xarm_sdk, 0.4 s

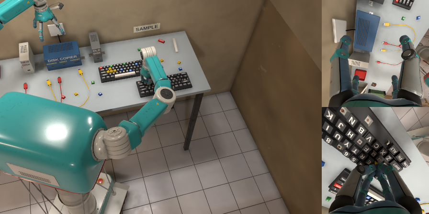R 585 -245 860, 0 0 -100, -51 86 0, 0, tips 0 -6 122, 7 0 124, 0 6 123, -7 0 123. L 555 255 1121, 0 0 -100, 0 -100 0, 126, tips 0 73 123, 73 0 123, 0 -73 123, -73 0 123. Base. Camera -431 -525 2194, 54 11 -83, 26 -97 5
right.set_servo_cartesian([585.3, -245.0, 859.9, -179.9, 0.0, -149.4])
right.set_gripper_position(0)
right.move_thumb(0.0, -5.8, 122.4)
right.move_index(7.1, 0.0, 124.1)
right.move_middle(0.0, 5.6, 122.8)
right.move_ring(-6.8, 0.0, 122.7)
left.set_servo_cartesian([555.2, 255.1, 1120.7, 179.8, -0.1, 0.0])
left.set_gripper_position(850)
left.move_thumb(0.0, 72.7, 123.1)
left.move_index(72.8, 0.0, 123.1)
left.move_middle(0.0, -72.8, 123.1)
left.move_ring(-72.8, 0.0, 123.1)
base.move(0.0, 0.0, 0.0)

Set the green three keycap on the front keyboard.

right.set_servo_cartesian([577.5, -210.5, 873.5, -179.7, 0.3, -129.0])
right.set_gripper_position(202)
right.move_thumb(0.0, -22.2, 123.1)
right.move_index(21.5, 0.0, 123.4)
right.move_middle(0.0, 21.3, 123.3)
right.move_ring(-21.4, 0.0, 123.3)
left.set_servo_cartesian([555.0, 255.2, 1121.3, 179.8, -0.2, 0.0])
